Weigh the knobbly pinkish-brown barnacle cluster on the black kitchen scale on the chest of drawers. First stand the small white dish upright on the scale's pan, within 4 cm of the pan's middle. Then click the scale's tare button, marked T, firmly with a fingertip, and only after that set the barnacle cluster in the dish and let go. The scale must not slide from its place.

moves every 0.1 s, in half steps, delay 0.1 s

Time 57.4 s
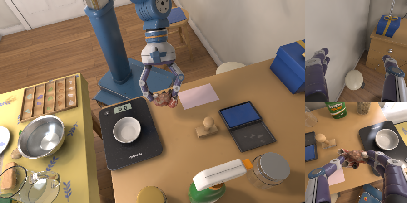C555 R491611332498582443400501504054t500463645i512534647m488534647e441498382 L599592473561553441426511433126t500575645i512426647m488426647e534489538

R399494444500532503500
R399498447499530501500
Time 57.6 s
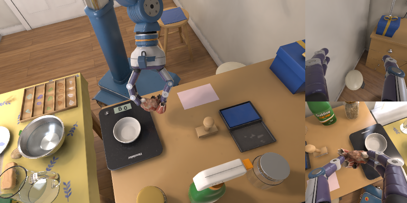C555 R484611328494582443401500511054t500463645i512534647m488534647e430502377 L599592473561553441426511434126t500575645i512426647m488426647e534489538

R403504451499524501500
R414512458499518504500
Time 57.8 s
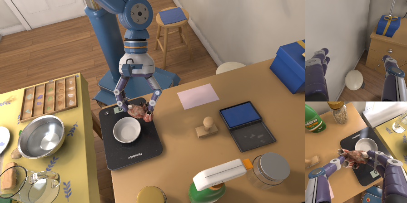C555 R476611323490582444402501520054t500463645i512534647m488534647e419508373 L599592473561553441426511433126t500575645i512426647m488426647e534489538

R435522470
R456530483
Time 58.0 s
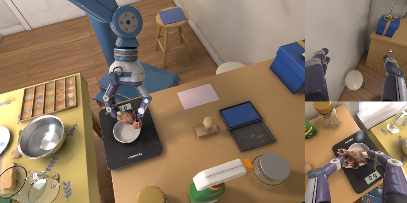C555 R470614319487582445403500523054t500463645i512534647m488534647e413514371 L599592473561553441426512433126t500575645i512426647m488426647e534489538

R471526493
R480514498499502501500
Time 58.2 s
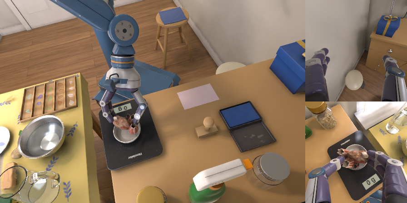C555 R468618318486582444403500524054t500463645i512534647m488534647e413516370 L599592473561553441426511433126t500575645i512426647m488426647e534489538

R485502502
hold
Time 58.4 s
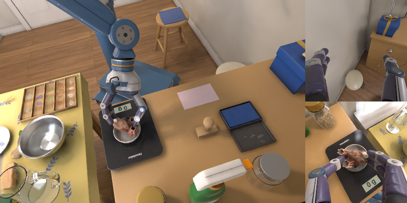C555 R468618318486582444403500524054t500463645i512534647m488534647e413516370 L599593473561553441426511433126t500575645i512426647m488426647e534489538

hold
hold
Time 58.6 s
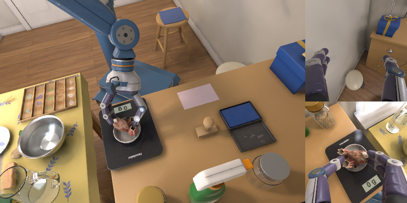C555 R468618318486582444403500524054t500463645i512534647m488534647e413516370 L599592473561553441426511433126t500575645i512426647m488426647e534489538

hold
R486498501
R486500501
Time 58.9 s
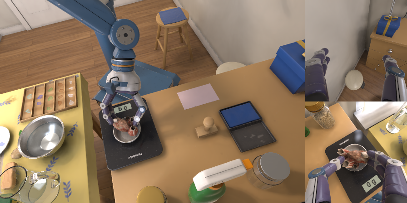C555 R468618318486582444403500524054t500463645i512534647m488534647e414516370 L599592473561553441426511433126t500575645i512426647m488426647e534489538

R485504502
R485506502
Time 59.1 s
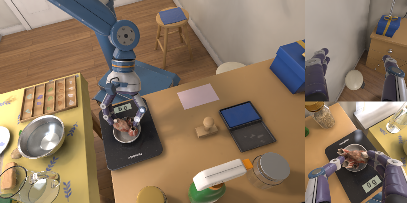C555 R468619318486582444403500524054t500463645i512534647m488534647e414516369 L599592473561553441426511433126t500575645i512426647m488426647e534489538

R485508502
R486508501
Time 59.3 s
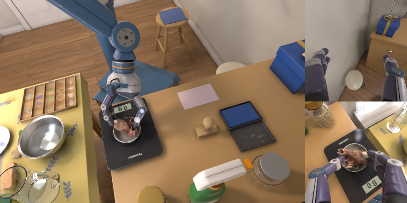C555 R468620318486582444403500524054t500463645i512534647m488534647e415516369 L599592473561553441426511433126t500575645i512426647m488426647e534489538

R487508502
R487506502
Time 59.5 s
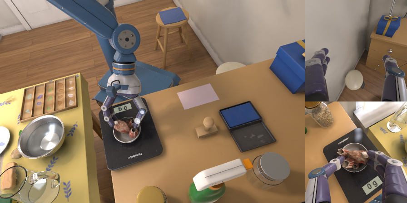C555 R468622318486582444403500524053t500464645i512534647m488534647e417516369 L599592473561553441426511433126t500575645i512426647m488426647e534489538

R487496502 L496498504
R486494501
